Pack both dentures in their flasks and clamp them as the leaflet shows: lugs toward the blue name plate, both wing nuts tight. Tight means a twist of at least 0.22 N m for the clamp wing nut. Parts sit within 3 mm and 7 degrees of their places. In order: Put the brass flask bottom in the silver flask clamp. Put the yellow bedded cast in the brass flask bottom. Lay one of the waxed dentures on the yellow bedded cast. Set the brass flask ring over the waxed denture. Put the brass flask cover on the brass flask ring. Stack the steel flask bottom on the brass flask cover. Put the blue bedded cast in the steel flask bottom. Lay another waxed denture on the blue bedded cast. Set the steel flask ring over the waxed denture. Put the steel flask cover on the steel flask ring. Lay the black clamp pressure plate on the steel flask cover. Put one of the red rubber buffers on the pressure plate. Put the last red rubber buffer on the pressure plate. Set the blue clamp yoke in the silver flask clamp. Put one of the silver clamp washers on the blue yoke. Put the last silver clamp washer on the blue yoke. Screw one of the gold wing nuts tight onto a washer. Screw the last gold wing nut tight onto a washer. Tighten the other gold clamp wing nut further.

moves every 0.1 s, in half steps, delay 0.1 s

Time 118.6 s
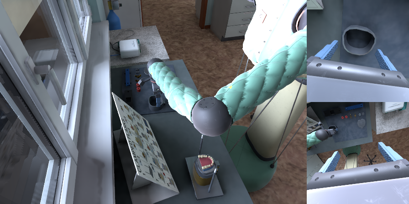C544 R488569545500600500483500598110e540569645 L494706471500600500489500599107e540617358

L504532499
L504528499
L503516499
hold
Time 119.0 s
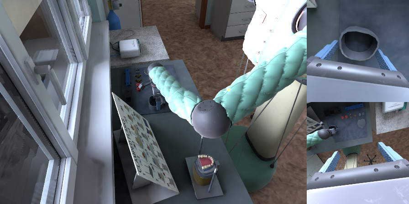C544 R488569545500600500483500598110e540569645 L495712471500600500489500599107e540620359

hold
hold
L501498498500500500460
L501498498500500500460
L503498499499500502460
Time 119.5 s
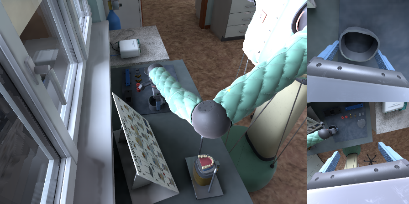C544 R488569545500600500483500598110e540569645 L495712471500600500489500599092e540620359

L503496499499500502490
L503498499500500500490
L503498499500500500490
hold
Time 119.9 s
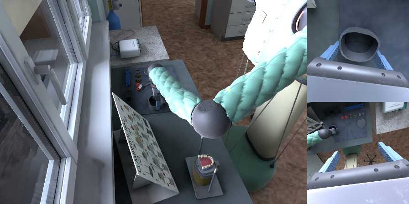C544 R488569545500600500483500598110e540569645 L495712471500600500489500599092e540620359

hold
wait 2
L505470491e497484497
L508444477e502468482
L511432449e517460455
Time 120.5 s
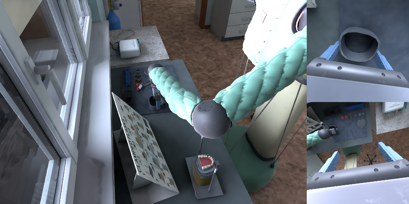C544 R488569545500600500483500598110e540568645 L495709470500600500489500599092e541617356

L522438423e535466434
L525450401500498500500e547468423
L525462394e554470421
L525470393
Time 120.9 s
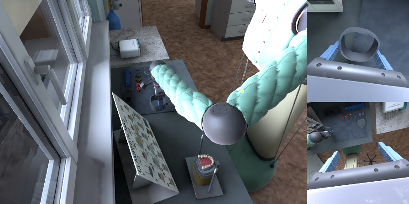C544 R488569544500600500483500598110e540569645 L499698454500600500488500599092e551609340

L525470393
L527468393500498500500
L527470393
L528470391e575474432
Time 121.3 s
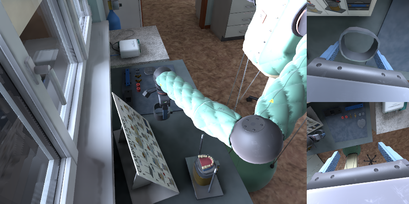C544 R488569545500600500483500598110e540569646 L504693432500600500488500599092e566604323

L526470391e575474439
L526468391e578474442
L526470391500498500500e582478445
L527470393e579476453
